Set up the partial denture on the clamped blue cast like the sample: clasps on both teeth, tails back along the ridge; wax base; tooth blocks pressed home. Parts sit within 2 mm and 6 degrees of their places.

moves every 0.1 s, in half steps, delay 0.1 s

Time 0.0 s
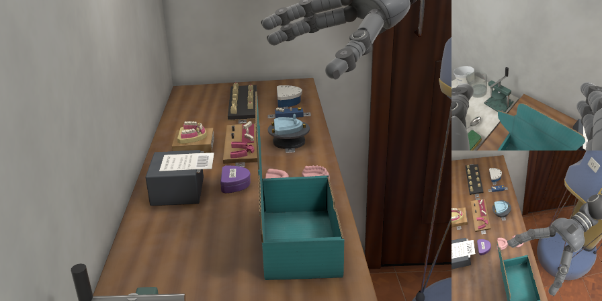C527 R526563455413534466460489591152t500408677i515590678m485590678e581447545

R502498500
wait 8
Rt500501500i500499500m500499500
R495496507498504498500t500509500i500491500m500491500
R485496512495506494500t500512500i500488500m500488500
R489498509t500511500i500489500m500489500
Rt500509499i500490499m500490499
Rt500507499i500489499m500489499
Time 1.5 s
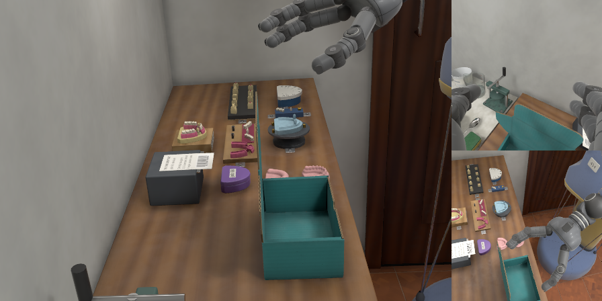C527 R523563457413536467462492592132t500422677i515576679m485576679e579447548

Rt500506500i500489500m500489500
Rt500506500i500488500m500488500
Rt500507500i500488500m500488500
R504496500t500508500i500488500m500488500
Rt500508500i500488500m500488500
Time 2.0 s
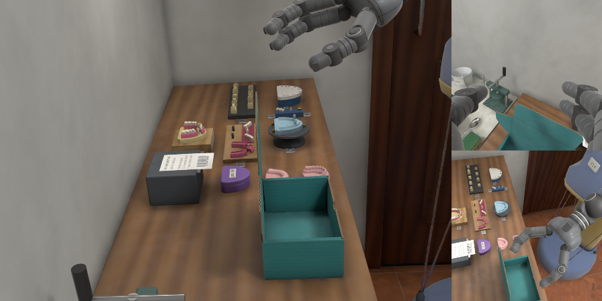C527 R523563456413536467462492592103t500432677i515558678m485558678e579447548

Rt500509500i500488499m500488499
R504496498t500509500i500488494m500488494
Rt500509500i500488489m500488489
Rt500509500i500487484m500487484
Rt500510499i500489487m500489487
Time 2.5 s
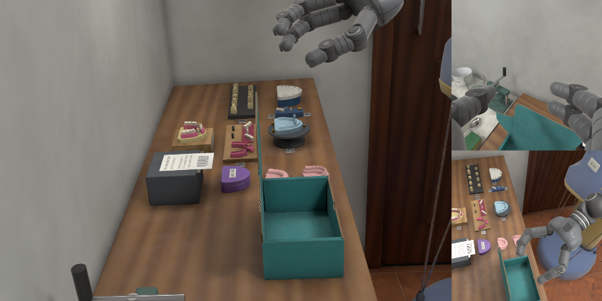C527 R523562456413536467462492592070t500445677i515538668m485538668e579447548

Rt500512493i500489493m500489493
Rt500512488i500490498m500490498
Rt500512483i500487499m500487499 B499502498
Rt500512488i500488500m500488500 B497512491
R504498500t500509494i500495500m500495500 B495526481
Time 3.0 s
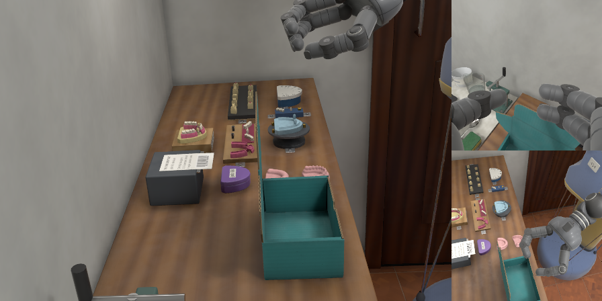C527 R523563457413536467463492592038t500463662i515523660m485523660e579447548

Rt500507498i500496500m500496500 B492540471
Rt500505500 B490550464
Rt500505500 B489555460
R502498500500502500500t500507500 B490555460
Rt500507500i500499500m500499500 B490550464
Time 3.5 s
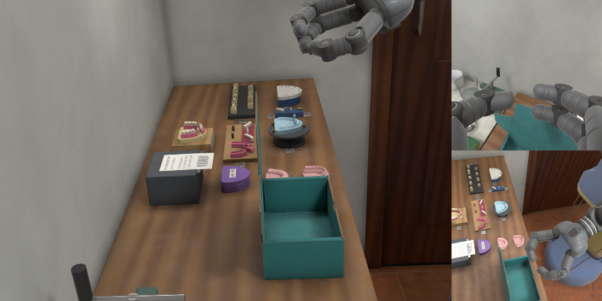C527 R525562454409536480476492597021t500474659i515517660m485517660e593447537

R497500505t500506500 B492540471
Rt500505500 B495527481
Rt500503498i500497499m500497499 B498512492
Rt500502500i500500501m500500501
Rt500501500i500501500m500501500
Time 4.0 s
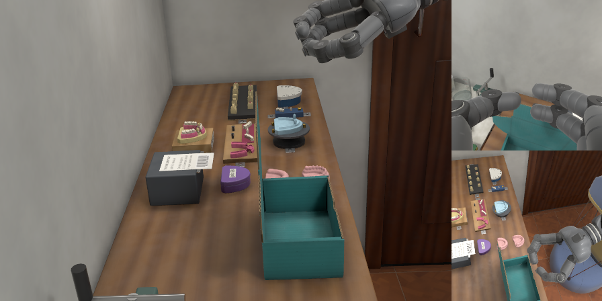C527 R525563453408536486482492598012t500481658i515516660m485516660e598447532

Ri500501500m500501500
hold
hold
hold
hold
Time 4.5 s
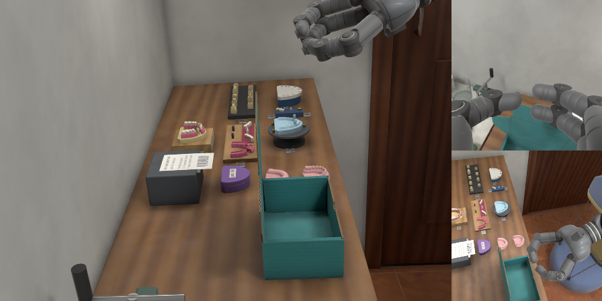C527 R525563453408536486482492598012t500482659i515516660m485516660e598447531

hold
hold
R501498502
R497496505497502499500
R494496508497504497500
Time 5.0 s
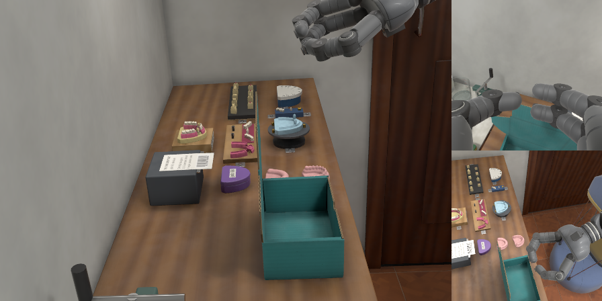C527 R525563454408536486482492598012t500482659i515516660m485516660e598447532

R490496514494506496500
R485498519492508496500
R483498524492510494500
R479498528491512492500
R475498533489514493500
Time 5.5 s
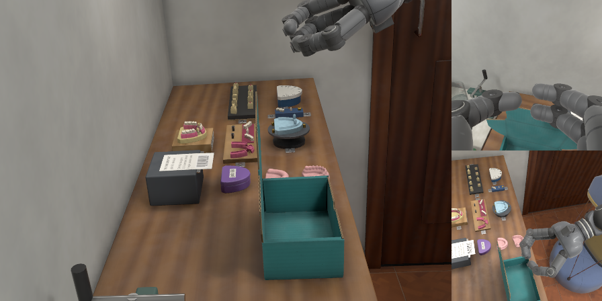C527 R520563459409540490489500599012t500482659i515516660m485516660e595447537

R472498536489514491500
R469500541488516489500
R467502548486518490500
R467504553484520488500
R465506555483520487500
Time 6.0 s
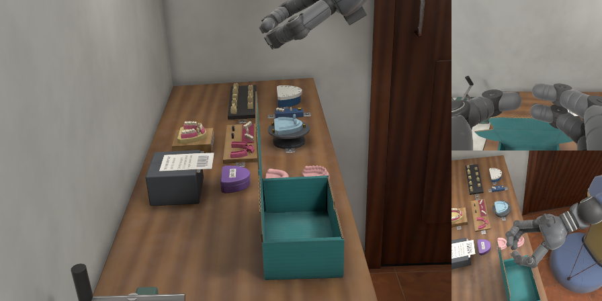C527 R510564473413549500507513599012t500482659i515516660m485516660e586449552

R465508560483522487500
R466512564483524487500
R465516566482524485500
R466518570482526485500
R466522576482526485500
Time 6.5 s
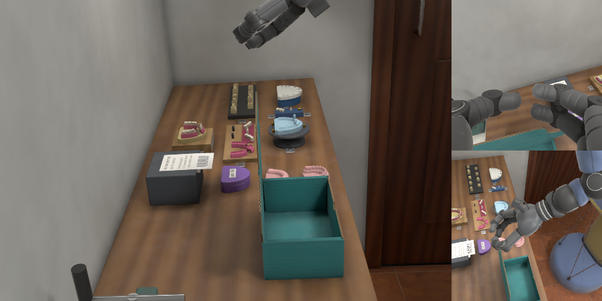C527 R500569491421561509531527591012t500482659i515516660m485516660e576454570

R468526577480528483500
R471528581480528483500
R474532582482530483500
R474534582482530483500e473538578
R478538583479530481500e476540581
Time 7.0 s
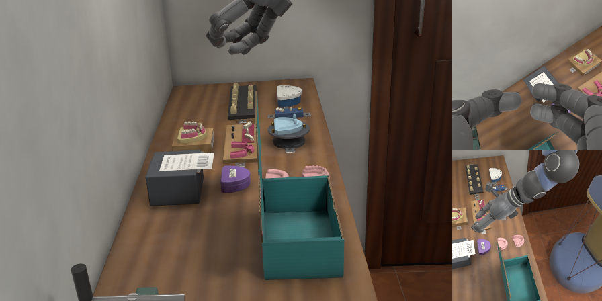C527 R492577511434574515556534575012t500482659i515516660m485516660e569461588

R483538585480530483500
R485540585482530483500
R489544583482530483500
R493544582484530482500
R495544582484530482500e490548575
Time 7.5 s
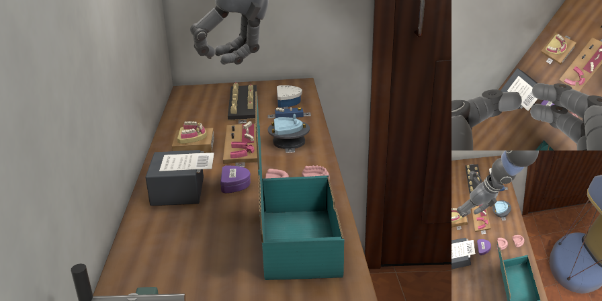C527 R487590537455587517582533547012t500482659i515516660m485516660e563474615

R498544578484530482500e494548573
R504546577484530482500e496550573
R505546574484528484500e497550570
R508544569487528485500
R511542566487526485500
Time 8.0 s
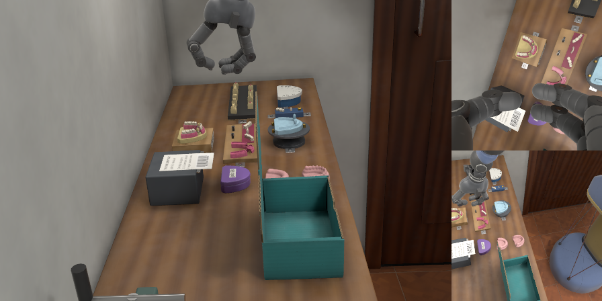C527 R488604557473595513595524518012t500482659i515516660m485516660e563486634

R512542563487524485500
R513538561489524487500
R514538556489522487500
R514534550490520489500e508536544
R515530546492520488500
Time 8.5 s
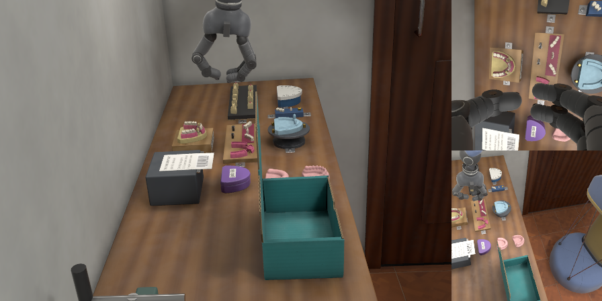C527 R491615574488599507599512495012t500482659i515516660m485516660e565497649

R515526539493518490500
R514524536493514492500
R514520531495512491500
R512516525496512493500
R511514520496510495500
